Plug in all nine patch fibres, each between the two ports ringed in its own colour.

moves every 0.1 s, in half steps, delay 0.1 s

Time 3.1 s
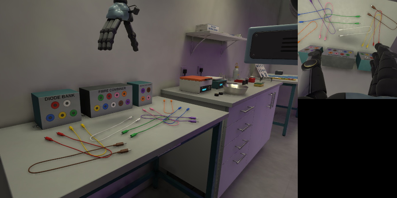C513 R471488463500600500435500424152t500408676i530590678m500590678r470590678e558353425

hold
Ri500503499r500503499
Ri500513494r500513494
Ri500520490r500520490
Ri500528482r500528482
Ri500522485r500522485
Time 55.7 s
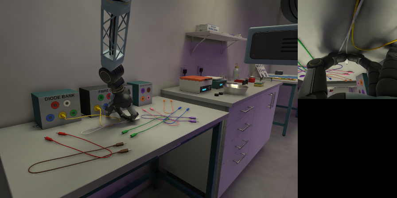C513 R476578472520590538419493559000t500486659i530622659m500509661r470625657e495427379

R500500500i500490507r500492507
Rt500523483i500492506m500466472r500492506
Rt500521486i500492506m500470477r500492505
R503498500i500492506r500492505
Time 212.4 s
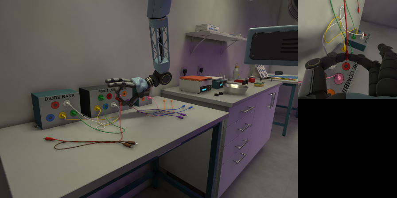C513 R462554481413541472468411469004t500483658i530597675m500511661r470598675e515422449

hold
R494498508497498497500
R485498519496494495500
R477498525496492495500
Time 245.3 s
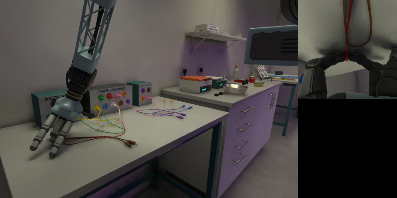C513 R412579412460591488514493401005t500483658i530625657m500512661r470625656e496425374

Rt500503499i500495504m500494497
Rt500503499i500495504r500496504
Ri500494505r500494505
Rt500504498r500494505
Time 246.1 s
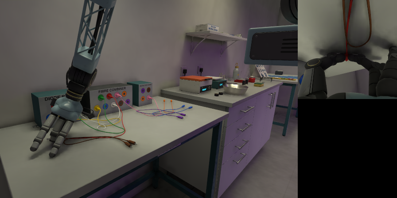C513 R413579412460591487514493401005t500483658i530620660m500511660r470617664e495425374

R500482503m500490495
R501466504t500507497m500489494
R504454510493508501500i500497502r500499501
R505448517483518499500t500508496i500497502m500488493r500497502
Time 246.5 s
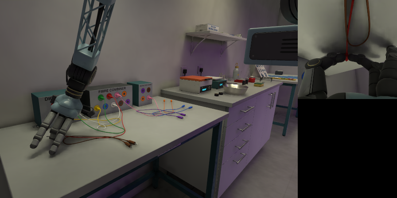C513 R412575413460591488514493401005t500483658i530616664m500511661r470614665e496423374

R505448527469530498500i500495503m500487492r500494504
R507450529456538499500t500509495i500493504m500486492r500493504e509470564
R509454532449546502500i500492505m500485491r500492505
R508456533448548508500t500510495i500493504m500484491r500494504
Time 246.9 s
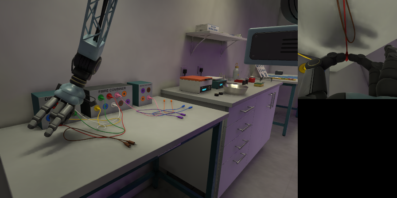C513 R414565417457587478494473404004t500484658i530611668m500512661r470610668e498415383

R506460532448548514500t500510494m500484490
R508466530448548516500i500499501m500483490r500499500
R507472529450548522500t500511494i500501500m500482489r500501499
R504478526452548527500t500511493i500502499m500481488r500503498e511508573
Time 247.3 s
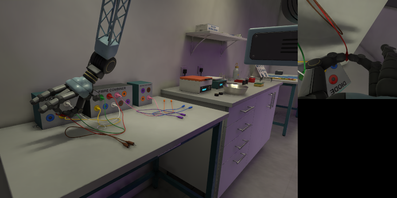C513 R414557422443575467470443423004t500484658i530604671m500512661r470604672e502410400

R500486524460542527500t500512493i500502499
R496494525469536525500m500480487
R491500524482524519500t500513492
R489506523491512511500m500479486
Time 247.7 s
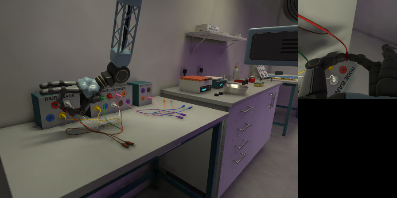C513 R414552428419550471463416460004t500484658i530607670m500511661r470606670e503412413

R486508518i500498501m500478486r500499500
R489510512i500496502m500479486r500496502
R494504505498500501500t500511494i500494503m500482489r500492504
Ri500493504
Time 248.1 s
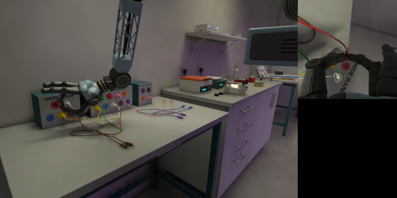C513 R411553432415545473464413466004t500484658i530606671m500511661r470605671e503416417

Ri500492504r500493504
Ri500493503r500495503
hold
hold
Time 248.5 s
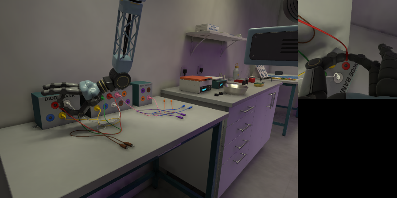C513 R411554433415545473465413466004t500484658i530597675m500511661r470597675e503417417

hold
hold
Rt500511493i500514493r500515492
Ri500520488r500520488
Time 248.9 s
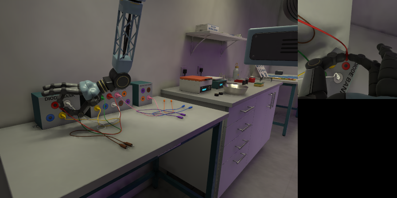C513 R411554433415545473465413466004t500484658i530595676m500511661r470596676e503417417

Ri500520488r500520487
Ri500518487r500519486
Ri500512491r500514489
Ri500510492
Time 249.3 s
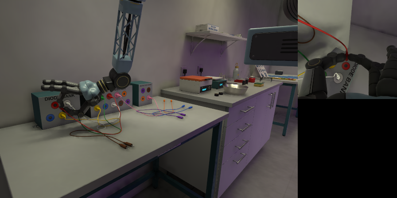C513 R411554433415545473465413466004t500484658i530619662m500511661r470621661e503417417

hold
hold
hold
R492502507
R486502515
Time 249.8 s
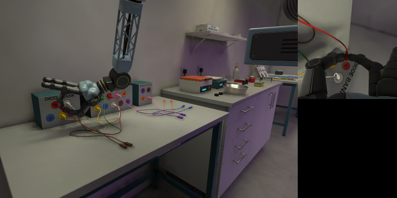C513 R411554433415545473465413466004t500484658i530626655m500511661r470626656e503417417

R479502521
R477502523
R479502521
R483500520
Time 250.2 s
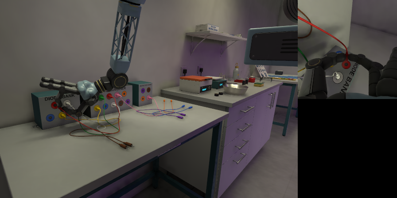C513 R407554436415545473465413466004t500484658i530626655m500511661r470626656e502419419

R486498515
R491498511
R489500509
R491500511
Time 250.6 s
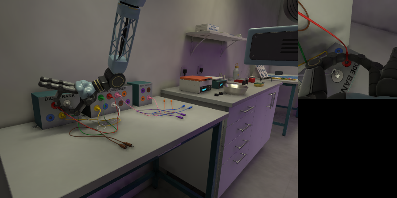C513 R404554439415545473465413466004t500484658i530626655m500511661r470626656e502421421

R495500507
hold
hold
hold
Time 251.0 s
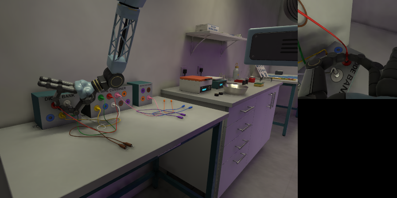C513 R403554441415545473465413466004t500484658i530626655m500511661r470626656e502422421

Rt500503499i500498502m500496498r500498501
R501500502499498498500t500508496i500495505m500488493r500496504
Rt500513492i500493506m500480487r500493506
Ri500492507r500491507
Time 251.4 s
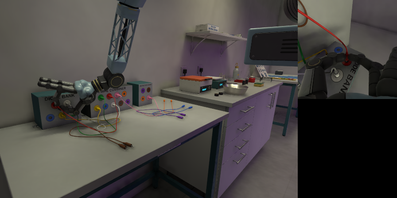C513 R403554441415545473465413466004t500484659i530626656m500512661r470624658e502422421

R498498501t500514492i500492506m500478486r500491507
R497500503t500516490i500492506m500475483r500492506
R495500507t500518488i500492506m500472480r500492505
R494498508t500520487i500492505m500469477r500492505
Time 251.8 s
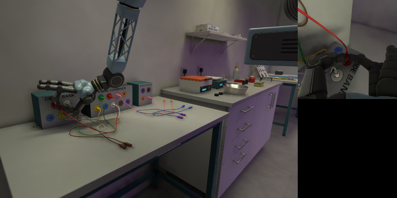C513 R403554441415545472465413466004t500484659i530615665m500512661r470613666e502422422

Rt500522485i500492505m500467474r500492505
Rt500523484i500492505m500465472r500492505
Rt500523483i500492505r500493504
Ri500493504r500496502
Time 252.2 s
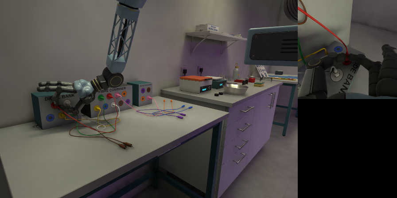C513 R402554442415545472465413466004t500484659i530606671m500512661r470604672e502422422

R498500504i500509494r500509494
Ri500519487r500519487
Ri500520487r500520487
Ri500517487r500518486
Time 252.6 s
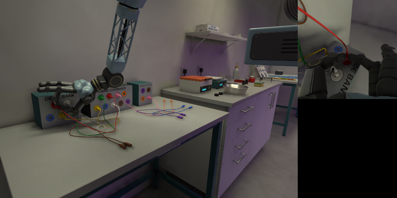C513 R402554442415545472465413466004t500484659i530609669m500512661r470608670e502422422

hold
hold
hold
hold
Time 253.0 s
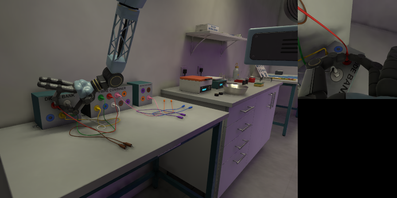C513 R402554442415545472465413466004t500484659i530624658m500512661r470624657e502422422

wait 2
R498500501500502500500t500500499i500501499m500502499r500499501
R498502501501504502500t500496498m500506498
R500502500503504503500m500507498
R500502497t500495499m500507498
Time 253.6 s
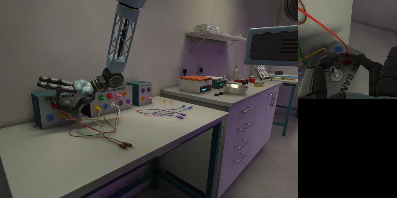C513 R402554442415545473465413466005t500484658i530624658m500513660r470625656e502422422

R500500497501502502500t500498500m500502500
R502500496
R512500487500500500500m500498501
R523498477499498498500e499488487
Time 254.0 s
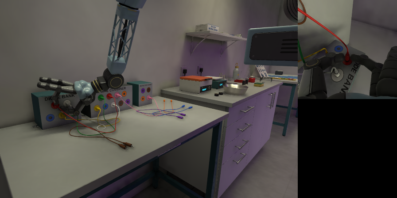C513 R402555442414544475465413466014t500480657i530623658m500518659r470625657e502422421

R524498473e498486483
R521500476501502502500
R514500485
hold
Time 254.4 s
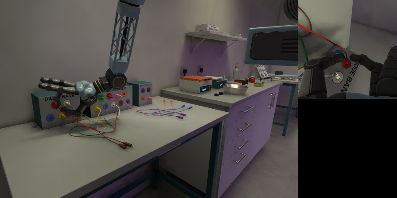C513 R406554437414544475465413466013t500480657i530623658m500517660r470625657e502420418

hold
hold
Rt500501500m500499500
R500500500t500504500m500495500
hold
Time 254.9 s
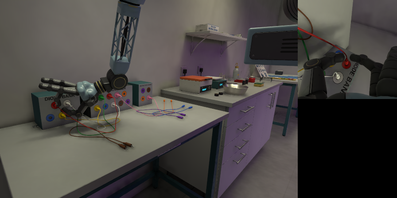C513 R407554436414544475465413466013t500480657i530623658m500517660r470625657e502419418

Rt500504500m500495500
Rt500504500m500495500
Rm500495500
Rt500503500m500495500
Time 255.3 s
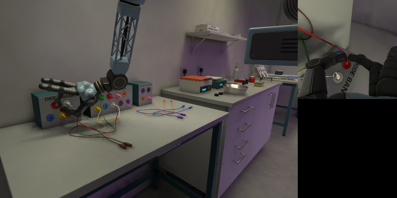C513 R407554436414544475465413466003t500485657i530623658m500511660r470625657e502419418

Rt500504500m500495500
Rm500495500
R498500504t500504500m500495500
R494500508t500505500
